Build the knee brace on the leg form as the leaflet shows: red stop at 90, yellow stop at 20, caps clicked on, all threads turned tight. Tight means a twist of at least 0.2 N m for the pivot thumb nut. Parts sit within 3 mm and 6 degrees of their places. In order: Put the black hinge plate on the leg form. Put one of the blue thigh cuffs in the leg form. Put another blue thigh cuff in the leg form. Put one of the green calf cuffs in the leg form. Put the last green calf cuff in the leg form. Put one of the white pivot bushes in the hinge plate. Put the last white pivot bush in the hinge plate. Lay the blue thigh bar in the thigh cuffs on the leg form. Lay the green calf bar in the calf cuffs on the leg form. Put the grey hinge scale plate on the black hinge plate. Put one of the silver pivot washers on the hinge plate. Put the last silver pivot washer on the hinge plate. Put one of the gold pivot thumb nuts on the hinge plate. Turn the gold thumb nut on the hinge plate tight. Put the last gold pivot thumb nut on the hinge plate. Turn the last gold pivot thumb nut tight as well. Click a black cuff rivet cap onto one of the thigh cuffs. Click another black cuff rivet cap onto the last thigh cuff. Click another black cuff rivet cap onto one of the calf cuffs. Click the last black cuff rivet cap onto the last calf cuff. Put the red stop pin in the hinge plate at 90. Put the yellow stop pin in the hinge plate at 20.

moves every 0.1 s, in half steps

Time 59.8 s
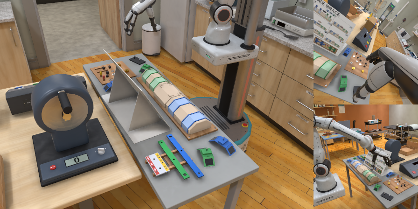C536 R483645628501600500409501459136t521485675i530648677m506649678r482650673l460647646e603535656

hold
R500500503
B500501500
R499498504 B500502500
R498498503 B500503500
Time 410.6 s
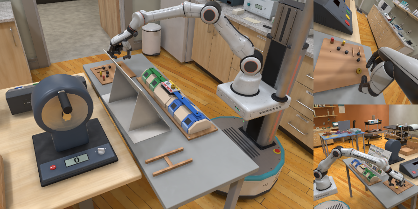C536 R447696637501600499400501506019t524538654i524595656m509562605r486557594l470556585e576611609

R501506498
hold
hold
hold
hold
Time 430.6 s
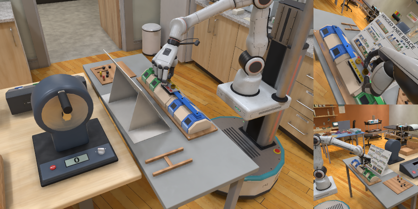C536 R519685549501600500446500416011t513542654i537587657m509563599r486559588l470558579e629583587

Rt493506500i506494499
Rt500506500i500494499
Rt505508499i496493498
Rt505507498i495493498
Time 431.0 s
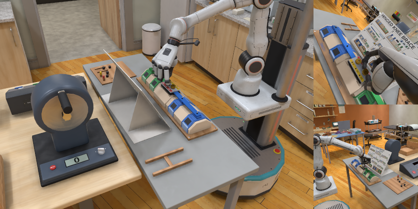C536 R519685549501600500446500416000t511550654i539580656m509563599r486559588l470558579e629583587

Rt505503499i496496498
Rt505502499i496497498
Rt506502499i495497498
Rt507502499i495497498
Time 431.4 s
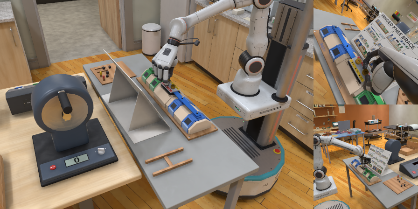C536 R519684549501600500446500416003t514548655i535582656m509563599r486559588l470558579e629583587

Rt508502498i494497497
Rt509502498i495497498
R502500501t509503498i495496498
Ri496496498
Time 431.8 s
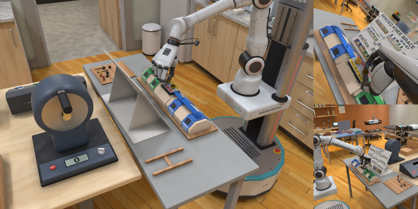C536 R519685549501600500446501416008t521544655i529584656m509563599r486559588l470558579e629583587

Rt506505498
Rt502498500i498503500
Rt501495500i499505500
Rt499495500i502505500
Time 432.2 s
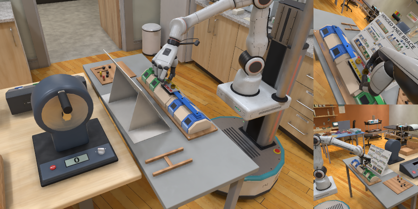C536 R519685549501600500446500416012t524542654i525587656m509563599r486559588l470558579e629583587

Rt494498500i507502500
Rt488502500i511498500
Rt486506500i512495500
Rt490506500i508494500
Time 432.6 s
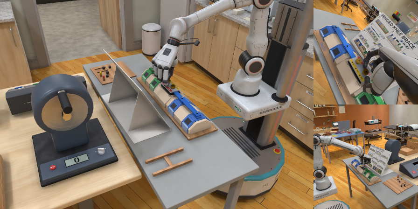C536 R519685549501600500446500416010t510543655i539586656m509563599r486559588l470558579e629583587

Rt497507499i502494499
Rt503507499i497493498
Rt506508499i496493498
Rt506504499
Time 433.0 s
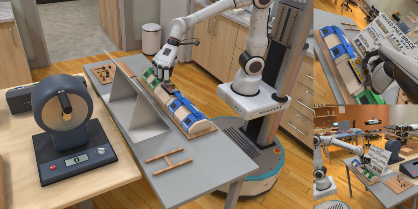C536 R519685549501600500446500416000t511550654i538580656m509563599r486559588l470558579e629583587

Ri497496498
Rt506502499i496497498
Rt507501499i495497498
Rt508501499i494498498
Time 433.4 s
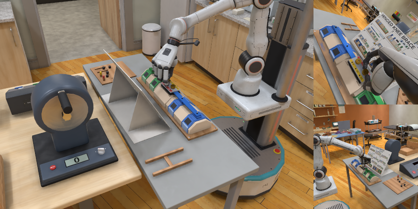C536 R519685549501600500446500416003t514548654i536582656m509563599r486559588l470558579e629583587

Rt509502498i494497497
Rt509503498i494497498
Rt508504498i495496498
Rt507505498
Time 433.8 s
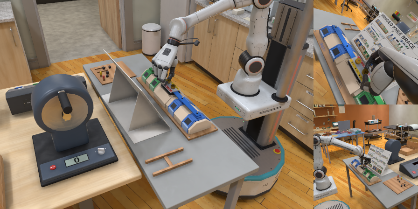C536 R519685549501600500446500416008t522544655i527584656m509563599r486559588l470558579e629583587

Rt503499500i498502500
Rt502496500i499505500
Rt501495500i500505500
Rt496497500i504503500
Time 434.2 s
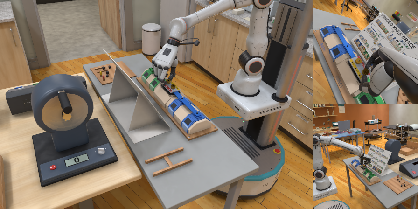C536 R520685549501600500446500416015t524540655i526589656m509563599r486559588l470558579e629583587

Rt490501500i510499500
Rt486505500i513495500
Rt488506500i511494500
Rt494506499i504494499
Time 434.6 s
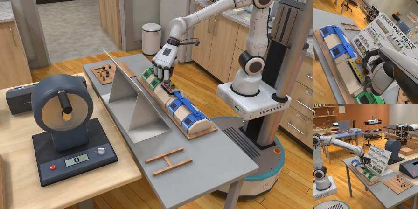C536 R519685549501600500446500416009t510544655i540585657m509563599r486559588l470558579e629583587

Rt501507499i498494499
Rt505508499i495493498
Rt506505499i496494498
hold
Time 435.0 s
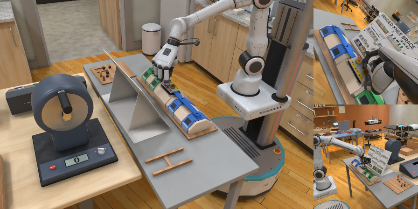C536 R519685549501600500445500416001t511550654i538580656m509563599r486559588l470558579e629583587

Rt505502499i496496498
Rt506502499i495497498
Rt508501499i494498498
Rt509502498i494497497
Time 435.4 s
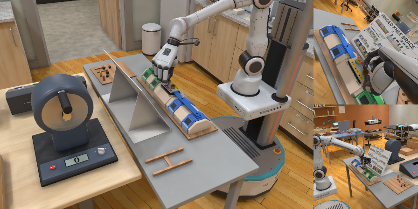C536 R519685549501600500446501416004t514547654i534583657m509563599r486559588l470558579e629583587

Rt509503498i494497497
Rt509504498i495496498
Ri496496498
Rt504499500i498500500
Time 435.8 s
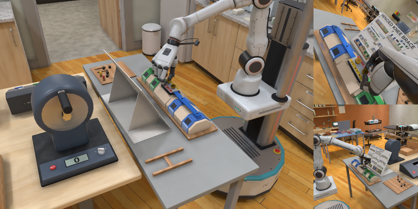C536 R519685549501600500446500416009t523544655i526585656m509563599r486559588l470558579e629583587

Rt502497500i499503500
Rt501495500i500505500
Rt498496499i502503499
Rt492499500i507501500
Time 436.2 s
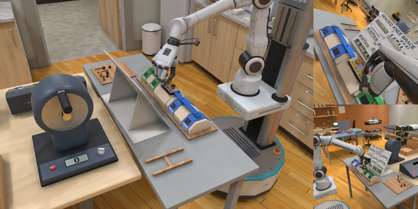C536 R519685549501600500446500416015t524539654i526589656m509563599r486559588l470558579e629583587

Rt488503500i512497500
Rt487506500i513494500
Rt492506500i507494500
Rt499507499i501494499
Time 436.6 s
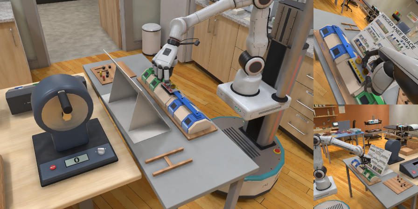C536 R519685549501600500446500416006t508545654i541583656m509563599r486559588l470558579e629583587

Rt504508499i496493498
Rt505508499i495493498
Rt505504499i496495498
Rt505502499i496496498
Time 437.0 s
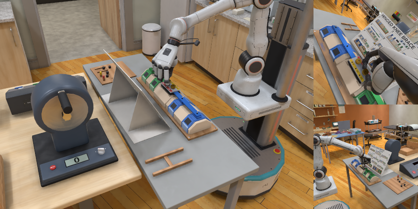C536 R519685549501600500445500416001t512550654i538581656m509563599r486559588l470558579e629583587

Rt506502499i496497498
Rt507502499i495497498
Rt508502498i494497497
Rt509502498i494497497
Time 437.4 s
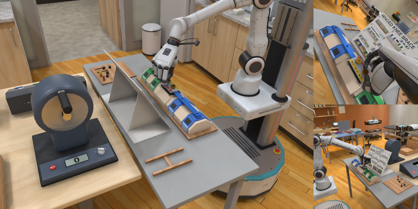C536 R519685549501600500446501416006t516546654i532584657m509563599r486559588l470558579e629583587

Rt509503498i494496497
Rt508504498i495495498
Rt506505498i497495498
Rt503498500i499502500
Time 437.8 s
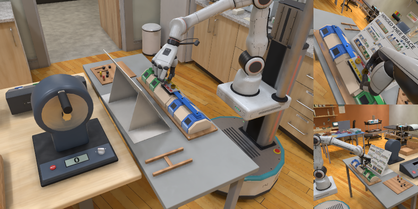C536 R519685549501600500446500416009t523544654i525585656m509563599r486559588l470558579e629583587

Rt501495500i500505500
Rt500495500i501505500
Rt495498500i505502500
Rt489502500i510498500
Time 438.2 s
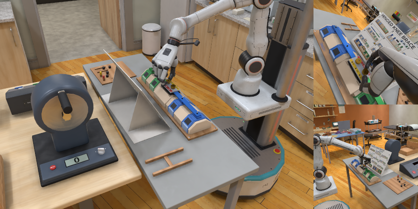C536 R519685549501600500446500416016t521539654i529590657m509563599r486559588l470558579e629583587

R500500500t486505500i513495500
Rt489506500i510494500
Rt496506500i504494499
Rt502507499i498493498
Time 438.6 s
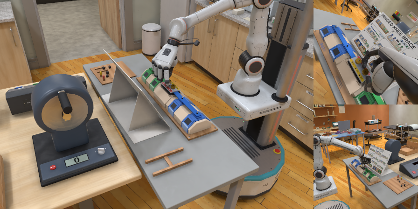C536 R519685549501600500446501416005t508547654i541582656m509563599r486559588l470558579e629583587

Rt505508499i495493498
Rt506505499
Ri496496498
Rt506502499i496496498
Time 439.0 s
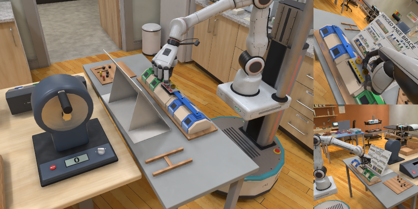C536 R519685549501600500446500416002t511549654i537581656m509563599r486559588l470558579e629583587

Rt507502499i495497498
Rt508502498i494497497
Rt509502498i494497497
Rt509503498i494496498
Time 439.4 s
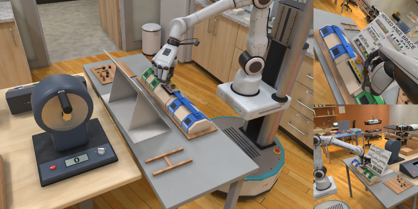C536 R519685549501600500446501416007t518545655i530584656m509563599r486559588l470558579e628583587

Rt508504498i495496498
Rt507505498
Rt504499500i498501500
Rt502496500i499504500
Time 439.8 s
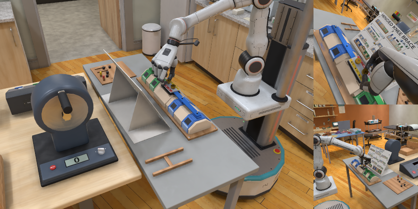C536 R519685549501600500446500416010t523543655i525586657m509563599r486559588l470558579e628583587

Rt501495500i500505500
Rt497497499i503503499
Rt491500500i508500500
Rt487504500i513496500
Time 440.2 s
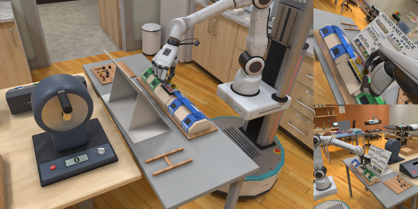C536 R519685549501600500446500416015t520540654i529589656m509563599r486559588l470558579e629583587

Rt487506500i512494500
Rt493506499i506494499
Rt500507499i500494499
Rt505508499i496493498
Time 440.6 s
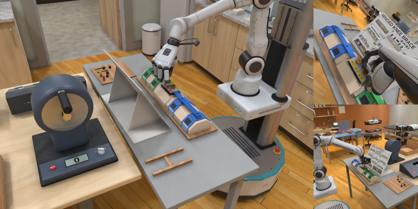C536 R519685549501600500446500416004t508547654i540582656m509563599r486559588l470558579e629583587

Rt505507499i495493498
Rt505503499i496495498
Rt506502499i496496498
Rt507502499i495496498
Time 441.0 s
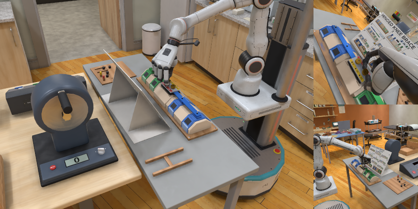C536 R519685549501600500446500416003t512548654i537582656m509563599r486559588l470558579e629583587

Rt507502499i494497498
Rt508502498i494497497
Rt509503498i494496497
Rt509503498i495496498
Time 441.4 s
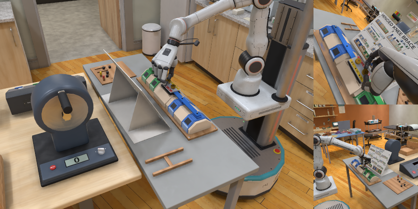C536 R519685549501600500446501416007t519545654i529585656m509563599r486559588l470558579e628583587

Rt508504498i496495498
Ri498495498
Rt502497500i499502500
Rt501495500i500505500
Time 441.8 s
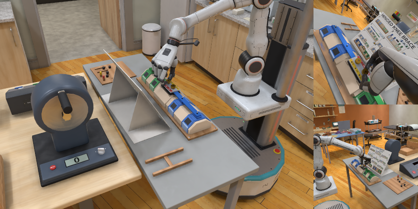C536 R519685549501600500446501416011t524542654i526586656m509563599r486559588l470558579e628583587

Rt499495500i502505500
Rt493498500i506502500
Rt488502500i511498500
Rt486506500i512495500
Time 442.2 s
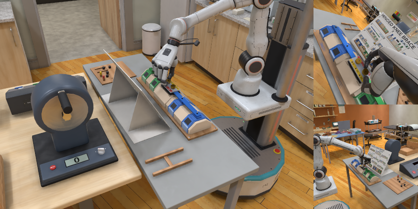C536 R519685549501600500446500416014t514541654i535588656m509563599r486559588l470558579e629583587

Rt491507500i509494500
Rt497507499i502494499
Rt503507499i497493498
Rt505507499i495492498
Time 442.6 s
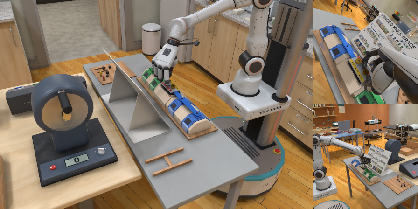C536 R519685549501600500446500416002t509549654i540581656m509563599r486559588l470558579e629583587

Rt505504499i496494498
Rt505503499i496496498
Rt506502499i495497498
Rt507502499i495497498
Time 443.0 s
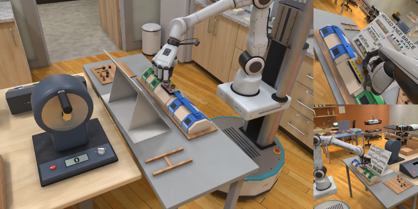C536 R519685549501600500446500416003t513548654i536582657m509563599r486559588l470558579e629583587

Rt508502498i494497497
Rt508502498i494497497
Rt508503498i494496497
Rt508504498i496496498
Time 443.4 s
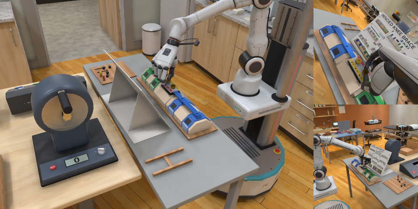C536 R519685549501600500446501416008t520545654i528584656m509563599r486559588l470558579e628583587

Rt507505498
Rt503498500i498502500
Rt501495500i499505500
Rt500495500i500505500
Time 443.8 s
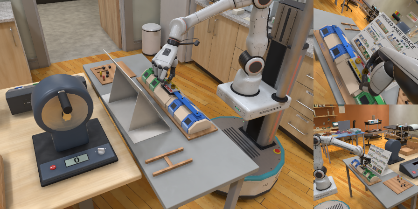C536 R519685549501600500446500416012t524542654i525587656m509563599r486559588l470558579e628583587

Rt496497500i504503500
Rt490501500i509499500
Rt487505500i513495500
Rt488506500i511494500
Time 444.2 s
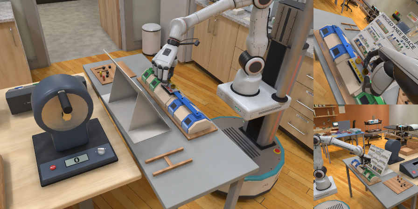C536 R519685549501600500446500416011t512543654i538586657m509563599r486559588l470558579e629583587

Rt495506500i505494499
Rt501507499i499494498
Rt505508499i495493498
Rt505505499i495494498
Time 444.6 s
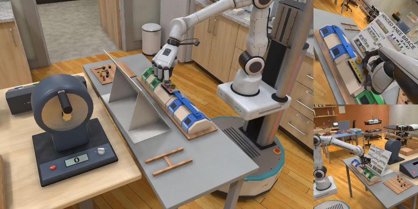C536 R519685549501600500446500416001t511550654i539581656m509563599r486559588l470558579e629583587

Rt504503500
Rt505502499i496496498
Rt506502499i495497498
Rt507501498i494497498
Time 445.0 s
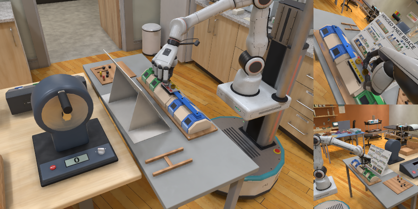C536 R519685549501600500446501416003t513548654i536582656m509563599r486559588l470558579e629583587

Rt508502498i494497498
Rt509503498i495497497
Rt508504498i495496497
Rt507504498i496496498
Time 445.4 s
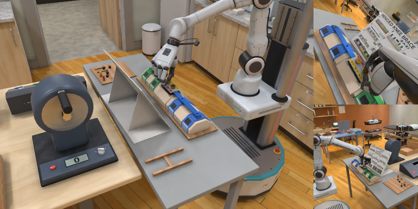C536 R519685549501600500446501416008t521545654i527585656m509563599r486559588l470558579e628583587

Rt504499500i497501500
Rt502496500i499503500
Rt501495500i500505500
Rt498496500i503504500
